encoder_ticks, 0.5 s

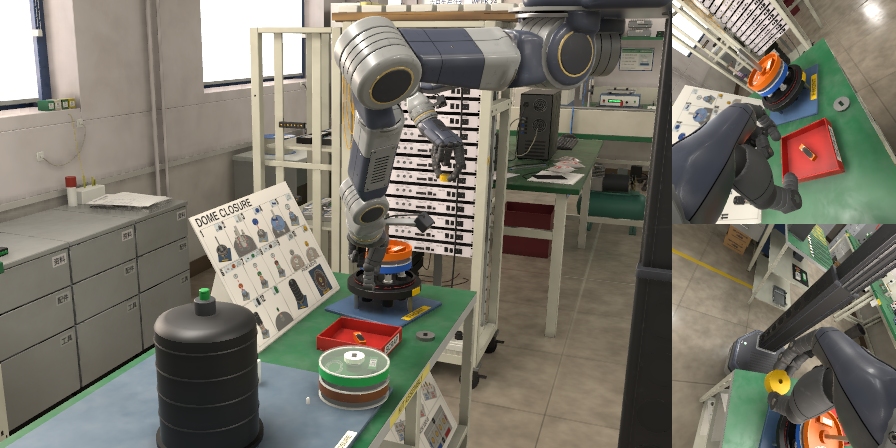R joints 54 86 -105 66 111 -107 -149, 410 -364 287, 0 0 -100, -95 32 0, 24, tips 15 25 124, 24 64 125, 6 64 125, -10 43 56, -22 42 51. L joints 52 85 -141 98 -1 10 57, 389 142 164, 11 -10 -99, -25 96 -12, 27, tips 15 -17 110, 16 -75 107, 6 -44 74, -10 -40 65, -21 -39 59. Torso joints 771. Base. Camera -111 1341 611, 42 -87 -25, -90 -44 0
2664,3025,855,2795,3311,832,351,24,15,25,124,24,64,125,6,64,125,-10,43,56,-22,42,51,2638,3014,440,3164,2037,2156,2695,27,15,-17,110,16,-75,107,6,-44,74,-10,-40,65,-21,-39,59,771,0,0,2048

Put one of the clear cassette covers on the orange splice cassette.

2664,3028,857,2797,3313,830,352,9,17,42,120,22,54,122,6,57,123,-11,43,56,-21,42,51,2727,3004,381,3039,2045,2324,2828,25,16,-18,106,16,-76,108,6,-43,75,-10,-41,66,-21,-39,59,769,0,0,2048
